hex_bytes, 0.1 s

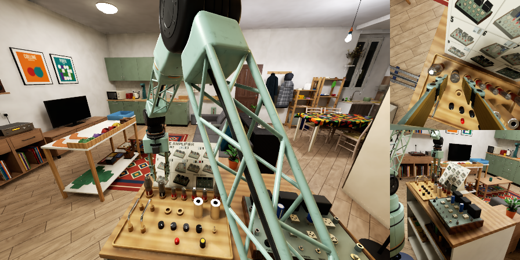R -193 505 643, 1 100 -1, 99 -1 14, 49. Base. Head -17 20. Camera 1545, 0 34 94, 100 0 0

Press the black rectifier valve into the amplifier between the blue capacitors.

80080081C800800800B95800800800800800
